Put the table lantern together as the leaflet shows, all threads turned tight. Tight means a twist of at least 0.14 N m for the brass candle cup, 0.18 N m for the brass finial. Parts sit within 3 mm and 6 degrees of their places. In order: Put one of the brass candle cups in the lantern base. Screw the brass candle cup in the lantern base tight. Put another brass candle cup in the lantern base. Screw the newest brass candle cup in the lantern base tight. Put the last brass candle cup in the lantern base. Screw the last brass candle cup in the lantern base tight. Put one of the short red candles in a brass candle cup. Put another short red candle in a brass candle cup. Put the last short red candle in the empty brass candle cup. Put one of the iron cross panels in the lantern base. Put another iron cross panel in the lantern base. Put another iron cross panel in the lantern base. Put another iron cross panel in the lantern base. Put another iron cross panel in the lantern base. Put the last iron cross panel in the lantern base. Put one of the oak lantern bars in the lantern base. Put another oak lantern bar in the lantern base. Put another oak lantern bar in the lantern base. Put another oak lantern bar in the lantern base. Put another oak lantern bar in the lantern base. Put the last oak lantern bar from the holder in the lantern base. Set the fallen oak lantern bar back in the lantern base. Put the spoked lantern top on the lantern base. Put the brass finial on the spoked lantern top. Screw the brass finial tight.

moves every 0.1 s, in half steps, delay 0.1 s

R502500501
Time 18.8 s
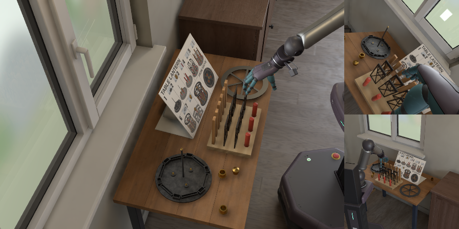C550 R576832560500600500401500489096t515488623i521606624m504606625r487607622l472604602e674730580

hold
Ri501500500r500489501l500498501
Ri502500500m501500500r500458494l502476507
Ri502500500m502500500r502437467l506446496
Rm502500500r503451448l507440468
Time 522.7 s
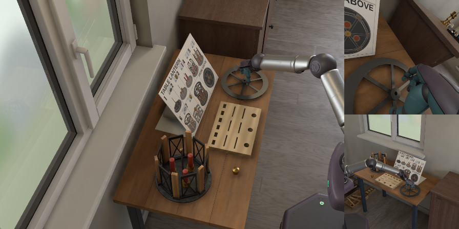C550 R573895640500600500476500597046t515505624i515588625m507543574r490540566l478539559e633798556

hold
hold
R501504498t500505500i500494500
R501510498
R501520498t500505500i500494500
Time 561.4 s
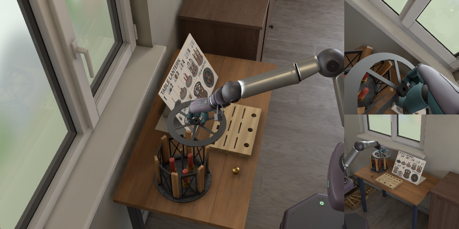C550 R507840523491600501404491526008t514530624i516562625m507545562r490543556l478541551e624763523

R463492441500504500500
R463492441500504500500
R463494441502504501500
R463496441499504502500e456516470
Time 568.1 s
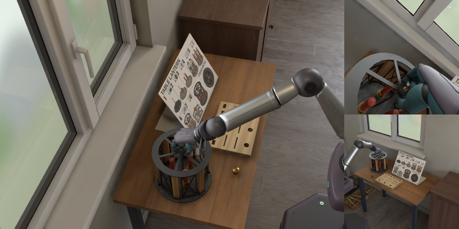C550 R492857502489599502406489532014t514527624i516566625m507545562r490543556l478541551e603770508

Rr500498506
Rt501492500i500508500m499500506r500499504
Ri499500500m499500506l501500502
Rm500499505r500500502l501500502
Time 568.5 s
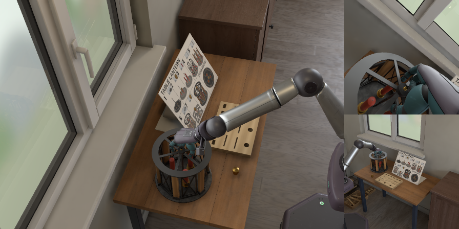C550 R492857502489599502406489532039t515510624i516584625m506544570r490540561l478539556e603770509

Ri500499500
Rr500500502l500500502
Rm500500501r500500502l500500502
Rr500500502
Rr500500502
Rm499501501
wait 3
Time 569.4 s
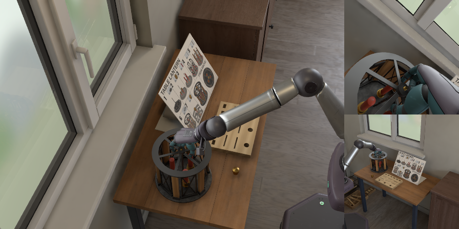C550 R493857502489599502406489532038t515511624i515583625m506544575r490540566l478539559e603770509

hold
R502492501
R502482501m501500500
R502468501
R502458501
R502444501
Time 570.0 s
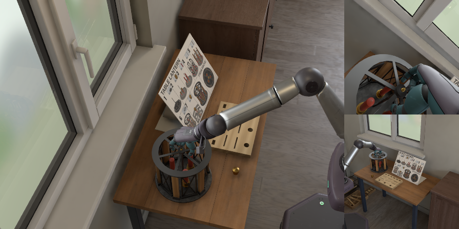C550 R493854502490599502406489532038t515511624i515583625m506544575r490540566l478539559e604769509

R502428501e519490512
R504426501
R502434501
R502454501
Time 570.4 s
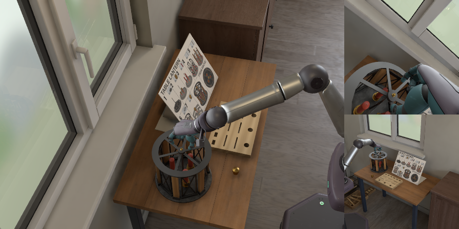C550 R493843502489599502406489532038t515511624i515583625m507544575r490540566l478539559e608767510

hold
hold
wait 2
Ri500501500
Rt500495501i501507501m499500511
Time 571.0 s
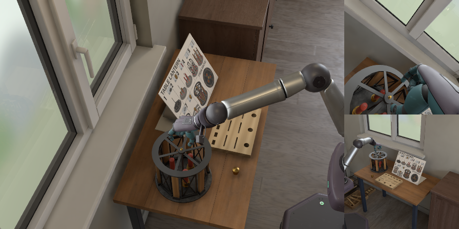C550 R492839502490599502406489532038t515511624i515583625m507544575r490540566l478539559e609766510

Rt500487501i505515501m498514534
Rt500482500i505516500m499537546
Rt500483498i506515498m501557535
Ri504508498m502542515
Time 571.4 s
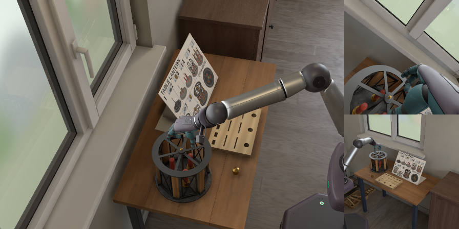C550 R492839502489599502406489532074t515495625i520599626m505568618r490540566l478539559e609766510

Ri503504499m501524501
Rm500511500
Rm500507500
R504492500t500511501i500485501m500488500
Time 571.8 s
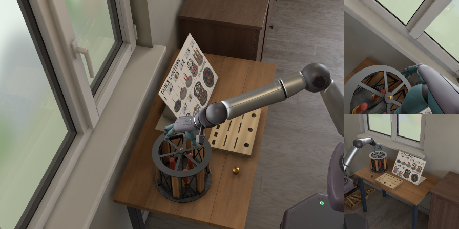C550 R492839502489599502406489532096t515488623i524606624m506605625r490540566l478539559e609766510

R504480500m500489500
R525470503496498499500t500514501i500488500m500489500
R557470507490494498500t500512500i500489500m500488500
R598478512485488499500t500512500i500490500m500488500
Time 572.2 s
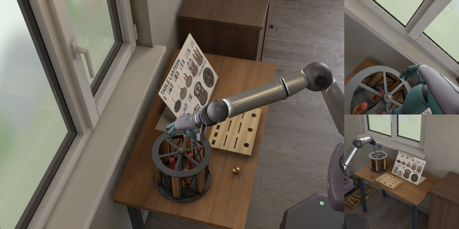C550 R494836502490599501406490532074t515502625i524590625m506592626r490540566l478539559e610765510

R635488517481486499500t500505500i500495500m500494500e618450545
R656494518480484497500t500504500i500497500m500495500e635454545
R662498519480484497500t500501500m500498500e643464541
R661500516480484497500t500502500m500498500e643470524
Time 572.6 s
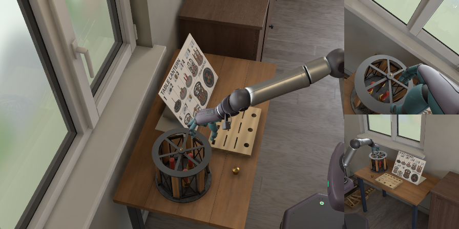C550 R517834504491599490403494525056t515511625i524581625m506582626r490540566l478539559e629756517

R659504515480486497500t500507500i500496500m500496499r500500499e640474508
R643514513481486495500t500502500i500499500m500499500r500500501e619484502
R605528510484490496500i500501500r500500501e582500516
R564532507489492496500e544510525
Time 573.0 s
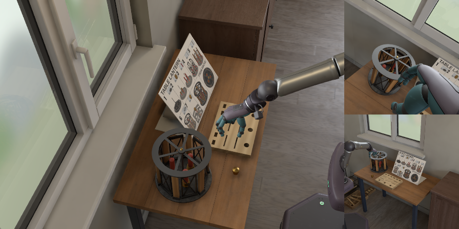C550 R544835506494597478402498517049t515515625i524579626m506579625r490540566l478539559e653751519

R531522503
hold
hold
hold
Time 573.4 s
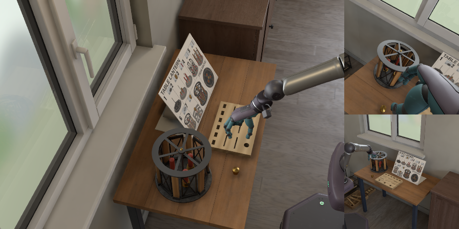C550 R549839507496597475401500515052t515513625i524580626m506580626r490540567l478539559e659752522

hold
hold
hold
R500500500
hold
hold
R503500499
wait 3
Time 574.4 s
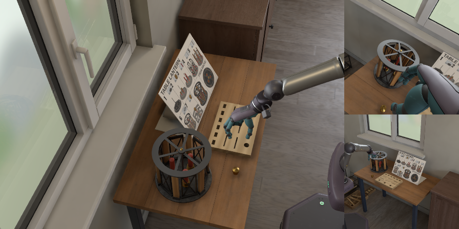C550 R549839507496597475401500515052t515513625i524580626m506580626r490540567l478539559e659752522

R502504501e499508502
R502516501e499518502
R502530501e499532502
R501544498e497542501
R501556498e495550502
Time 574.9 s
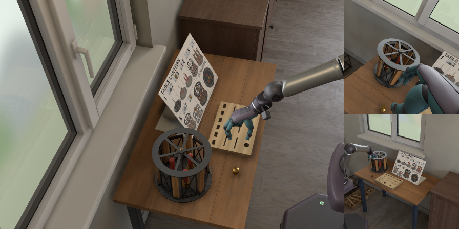C550 R549842507496597475401500515052t515513625i524580626m506580626r490540567l478539559e659755522

R501558498e495552502
R503556499e497552501
R503550499e500550500
R502550501e500550500
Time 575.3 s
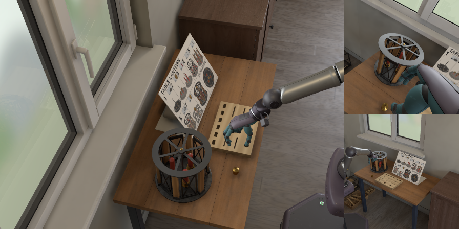C550 R549852507496597475401500515052t515513625i524580626m506580626r490540567l478539559e658764522

R502548501e500550500
R502546501e501550498
R503546499e503550499
R503550499e500550500
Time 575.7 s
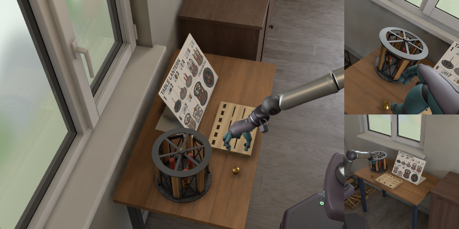C550 R549861507496597475401500515052t515513625i524580626m506580626r490540567l478539559e658773522

R503550499e500550500
R502548501e500550500
R502548501e500550500
R500546500e500550500
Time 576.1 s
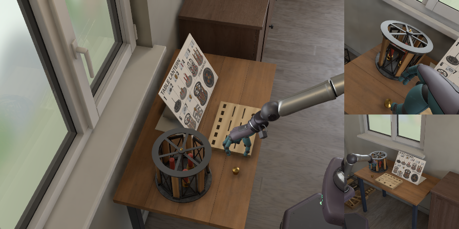C550 R549870507496597475401500515052t515513625i524580626m506580626r490540567l478539559e658781522

R501544498e503550499
R501534498e506548496
R502520501e506532496
R502508501
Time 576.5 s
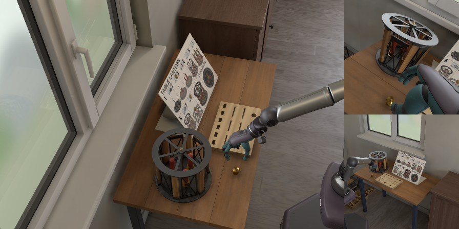C550 R549877507496597475401500515052t515513625i524580626m506580626r490540567l478539559e658790522

hold
hold
R503510499
R503522499
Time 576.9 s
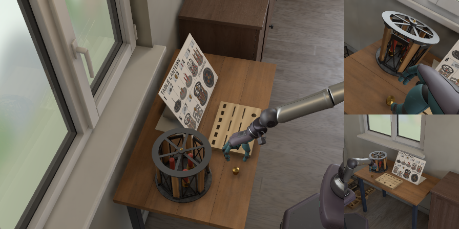C550 R549879507496597475401500515052t515513625i524580626m506580626r490540567l478539559e659792522

R503548497
R501566498
R501564498
R501546498
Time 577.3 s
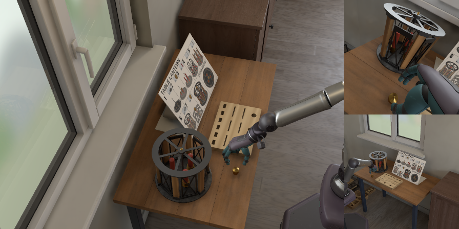C550 R549887507496597475401500515052t515513625i524580626m506580626r490540567l478539559e656793523

R503524499
hold
hold
hold
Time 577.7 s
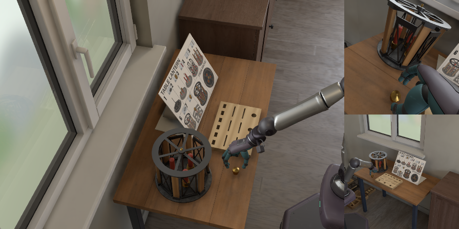C550 R549892507496597475401500515052t515513625i524580626m506580626r490540567l478539559e653794525

R502506501t500505500i500495500m500495500
R504514500
R504528500t500505500i500495500m500495500
R503536499t500504500i500494500m500495500
R502534501t500504500i500494500m500495500
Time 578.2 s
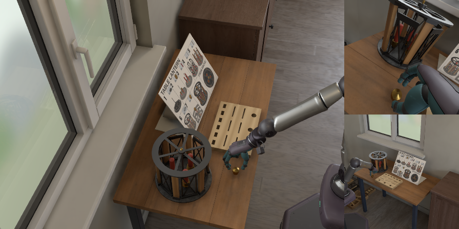C550 R549895507496597475401500515041t515518625i524575626m506575626r490540567l478539559e651795525

R500526500t500504500i500494500m500494500
R502516501t500505500i500494500m500494500
Rt500505500i500494500m500494500
Rt500505500i500494500m500494500
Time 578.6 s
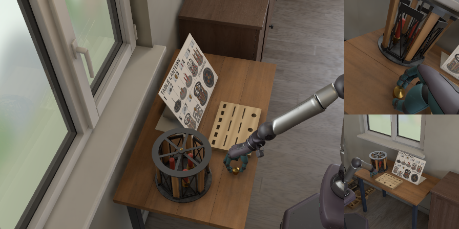C550 R549899507496597475401500515028t515524625i524567626m506567626r490540567l478539559e648796526

Rt499502500i500494500m500494500
Rt500503499i500497499m500498499r500500499
Rt500510497i499496498m500497498r500500498l501500499
Rt501516496i499495498m500496497r500500497l501500497
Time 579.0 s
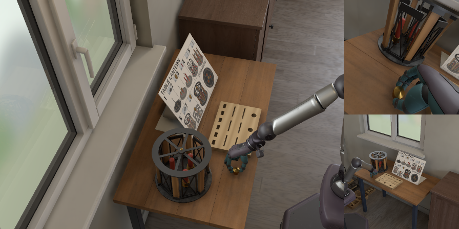C550 R549900507496597475401500515025t515524625i524563626m506564626r490540566l478539559e648796526

Rt501516496i499493498m500494497r500500497
R503494499i499492498r500500497l501500497
R501488498m500493498r500500497
R502472501r500500497l500500498
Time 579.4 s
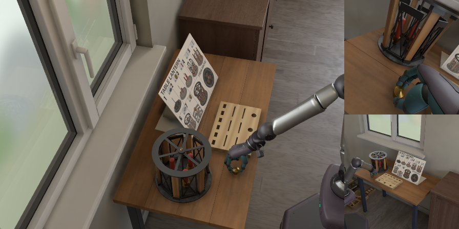C550 R549899507496597475401500515023t515526624i524564626m506564625r490540562l479539556e648796526

R502452501r500500497l500500498
R502426501
R500404500t502515496r500501497l500501498
R500388500
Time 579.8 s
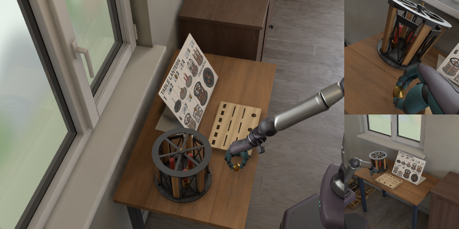C550 R549890507496597475401500515023t515526624i524564626m506564625r491540559l479539553e652794525

R496380499498498499500
R482378497498494499500r499501499l500501499e527494491
R461376496498492499500e501502503
R429376495499488502500e463508514
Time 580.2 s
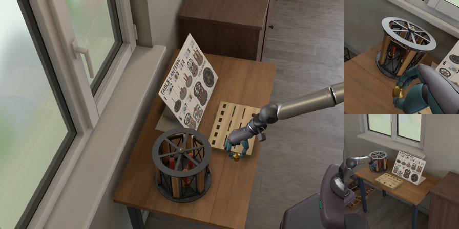C550 R548870506497597475401500513022t515526624i524564626m506563625r490541557l478541552e660791520

R405376492499488502500r500501499l500501499e428516520
R388384490500486500500
R384396490500486500500
R381418491500486500500
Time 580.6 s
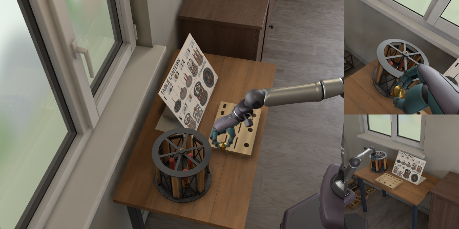C550 R531849505499597474400500505022t515526624i524564626m506563625r490542556l478542551e650794523

R379438491499486502500
R379464491499486502500
R380482489501486503500
R390498490501488503500t503514496r500501500
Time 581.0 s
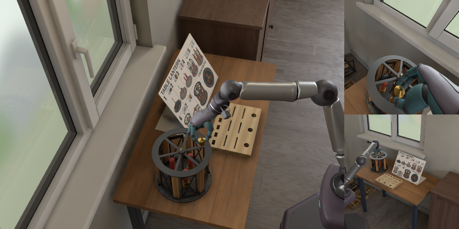C550 R510839504501596474400500496022t515526624i524564626m506563625r490542556l478542551e627802525

R403506491502488501500
R432514493500490500500
R459520495
R485514501
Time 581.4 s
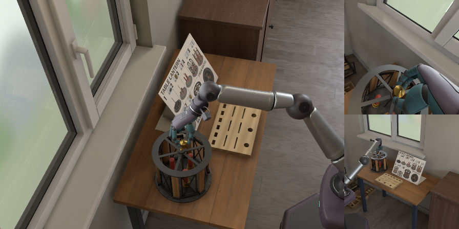C550 R494841502504597474401501489022t517526624i524564626m506563625r490543556l478542551e606814520

hold
hold
hold
R499504502499500502500
R497508503
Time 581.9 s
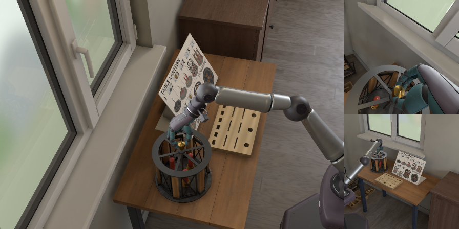C550 R492842502503597474401500489022t517526624i524564626m506563625r490543556l478542551e603816519

R499510504
R501508503
R506506502502508501500
R506502502502516501500t500514497i498491497e519488507
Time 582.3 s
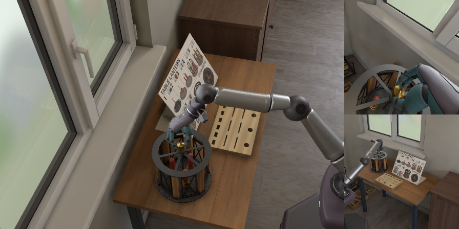C550 R492844502503596474401500488022t517526624i524564626m506563625r490543556l478542551e603817520

R504502500500524500500
R501498498499526502500
R501498498500526500500
R499498502500526500500
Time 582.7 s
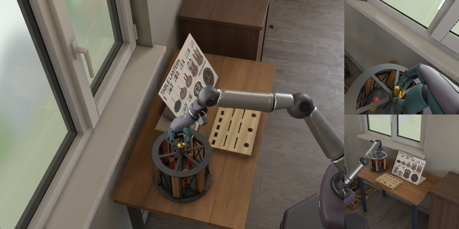C550 R492845502500597474400500500023t516525624i524563625m506563625r490543556l478542551e607813521

R500498504500526500500
R502498505499528502500
R505500504499534502500
R506502500500546500500
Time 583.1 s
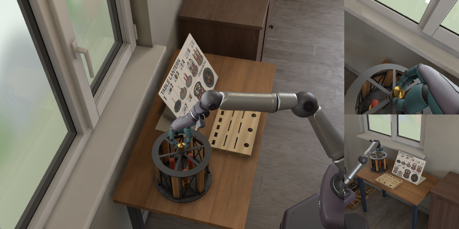C550 R492845503496597474401500516023t516525625i524563625m506562625r490543556l478542551e609809518

R506502500500570500500t501516496i499494498m500497498
R507504498501594498500
R510504497502616501500e488466397
R508502497502628501500
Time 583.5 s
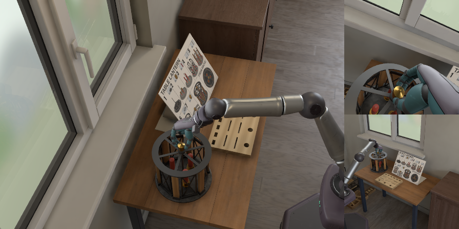C550 R492845503487596477414501551023t515525624i524563625m506562624r490543556l478542551e613802509

R508500497502622501500
R506498496502604501500
R506496496502574501500
R505492498502544501500
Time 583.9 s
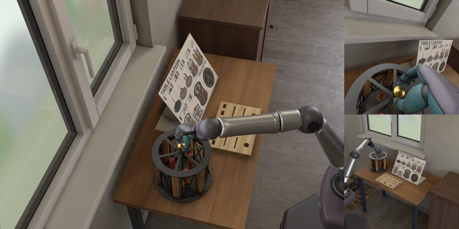C550 R493845502475596491469501595023t514525624i524563625m506563625r490543556l478542551e605802492

R504492500501520498500t504515496i499493498m499494498
R504492501
R504492501500502500500
hold
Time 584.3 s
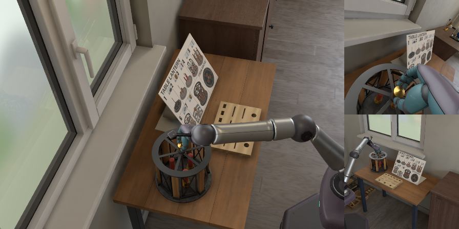C550 R493845502474597497488500599023t515526624i524564625m506563625r490543556l478542551e600806488

hold
R504494501t503512497i499494498m500496498
Rt501505499i499498499m500498499
Rt500499500i500501500m500501500
Rt500497500i500503500m500503500
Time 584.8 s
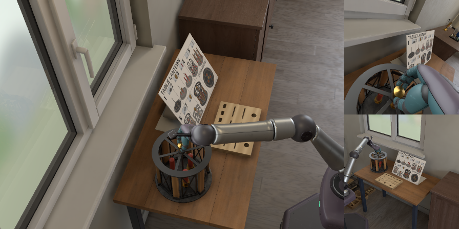C550 R493845502474596497488500599024t515525624i524564625m506564625r490543556l478542551e601806487

R502498501t500495500i500505500m500505500
Rt500487500i500514500m500514500r500500503l500499501
Rt501491500m500513500r500500504l501498505
Rr500499503l500498504
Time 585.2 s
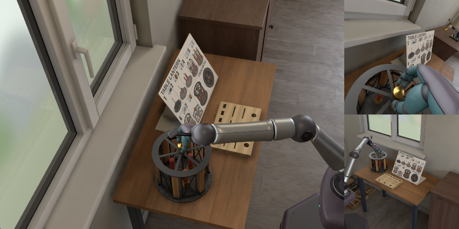C550 R493844502474596497488500599043t514516624i524575625m506574625r490543558l478541551e600806487

Rr500498506l501498506
Rm501501500
Rr500500502l501500504
R499502502500490500500t500501500r500500502
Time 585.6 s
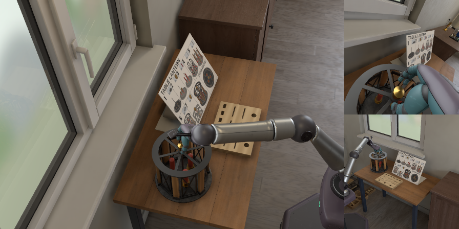C550 R493845502474596497488500599051t515514624i524579625m506579625r490541564l479539558e600806487

R497504501500476500500l500500501
R499504504500446500500
R500500504500418500500r500499501
R500498504500398500500e562470584
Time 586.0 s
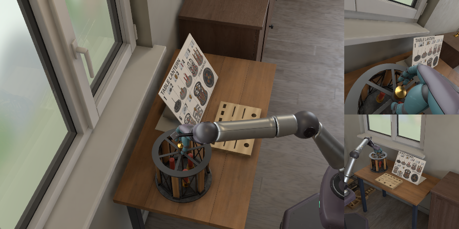C550 R492846502476597492468500595050t515514624i524579625m507579625r490541565l479539560e603804490

R499498504500390500500
R497498503499386502500
R497496503499386502500
R499494504499386504500
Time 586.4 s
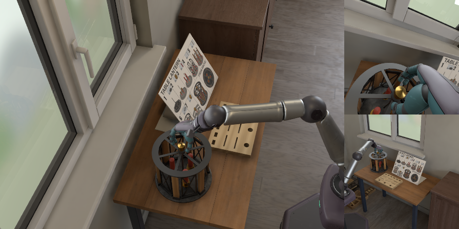C550 R492846502487597479417501556050t515514624i524579625m507579625r490540566l479539560e612801505

R497494503499390504500
R499496504497412503500
R499498504497438501500
R491498501497466501500
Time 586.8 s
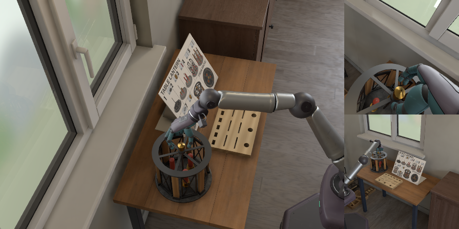C550 R492845502500597474400500499050t515514624i524579625m507579625r490540566l479539560e607812519

R482498495500484500500
R474500490
R472500483
R478498473
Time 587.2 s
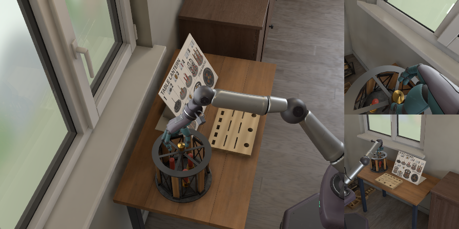C550 R489845501503597475401500488054t515511624i524579625m507579625r490540566l479539560e601818518

R483500466t501506500
R472498468t502511500
R457498479t501513500
R454500502t499511500
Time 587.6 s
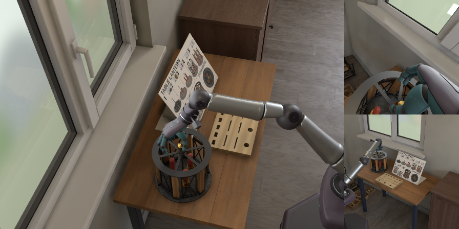C550 R484845496503597474401500488054t517511624i524579625m507579625r490540566l479539560e596821513

R470502510
R492502510t499499500
Rt500496500
R505496504
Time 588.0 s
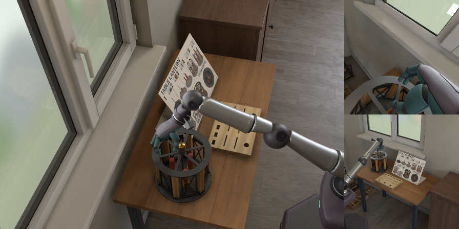C550 R479846497503597474401500488047t515518624i524579625m507579625r490540566l479539560e584832499

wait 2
Rt500499500
Re505498508
hold
R506496502
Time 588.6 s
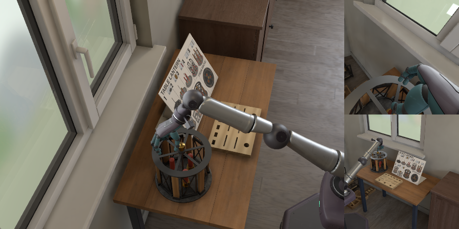C550 R479846497503597475401500488050t515515624i524579625m507579625r490540566l479539560e584832499

hold
hold
hold
hold
Re512490519
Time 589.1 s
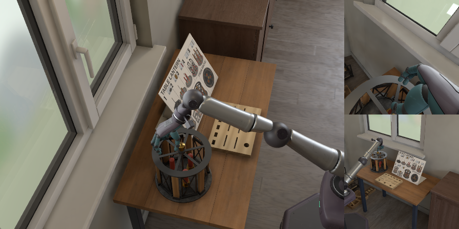C550 R479845497503597475401500488050t515515624i524579625m507579625r490540566l479539560e584831500

R504500500e516478530
R504500501e521472534
Re520468533
Re519466535
